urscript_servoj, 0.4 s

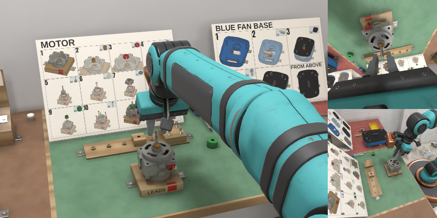R joints 12 -21 121 1 57 -1, 520 -98 155, 38 -7 -92, 19 98 0, 23. Camera -180 280 655, 76 -43 -49, -48 -88 2
servoj([0.2152, -0.3578, 2.1036, 0.0123, 0.9963, -0.0233])
rq_move(202)

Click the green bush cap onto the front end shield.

servoj([0.2750, -0.2966, 1.9934, 0.0228, 1.0476, -0.0505])
rq_move(153)
